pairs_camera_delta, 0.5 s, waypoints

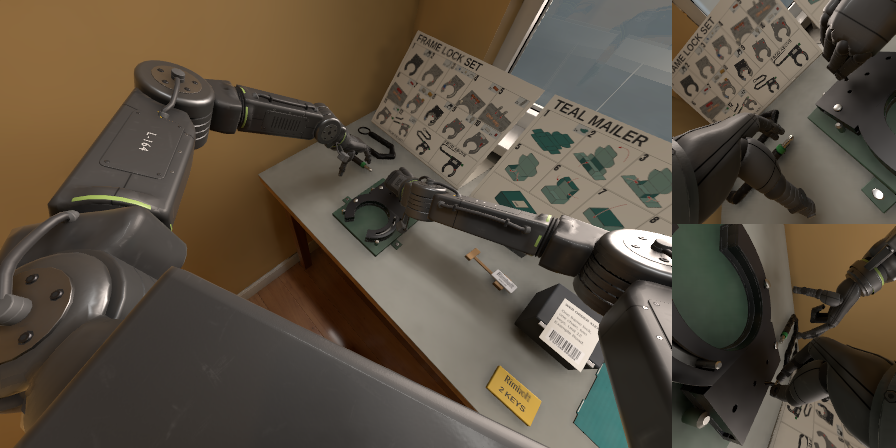R 183 -97 689, 44 1 90, -68 -65 34, 0, tips 13 31 105, 13 50 106, 6 37 57, -8 35 50, -18 34 46. L 56 -173 733, 0 54 84, -83 47 -30, 81, tips 13 11 103, 20 -89 104, 6 -90 105, -9 -33 55, -18 -33 50. Base. Camera 1368, 0 -54 -84

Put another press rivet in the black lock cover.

R: position x=-1 y=+2 z=+5 grip=+1 thumb thumb_x=+0 thumb_y=+5 thumb_z=-1 index index_x=+0 index_y=-5 index_z=-2 middle middle_x=+0 middle_y=+0 middle_z=-1 ring ring_x=+0 ring_y=+0 ring_z=+0 little little_x=+0 little_y=+0 little_z=+0 | L: thumb thumb_x=-1 thumb_y=+0 thumb_z=+0 index index_x=+0 index_y=+0 index_z=+0 middle middle_x=+0 middle_y=+0 middle_z=-1 ring ring_x=+0 ring_y=+0 ring_z=+0 little little_x=+0 little_y=+0 little_z=+0 | base forward=+0 left=+0 turn_left=+0.0
